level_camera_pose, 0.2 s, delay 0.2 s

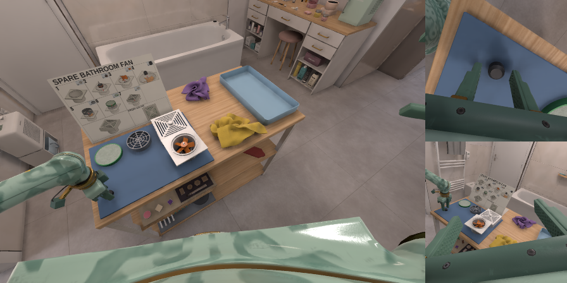R 291 121 202, -87 14 48, 38 -43 82, 110. L -400 602 187, -1 100 -1, -73 0 68, 44. Base. Camera 635, 0 82 57, 100 0 0
R573530300413514548538457582110 L400650297499600499427500568044 B500500500

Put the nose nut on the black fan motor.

L400652297499600500427500568044
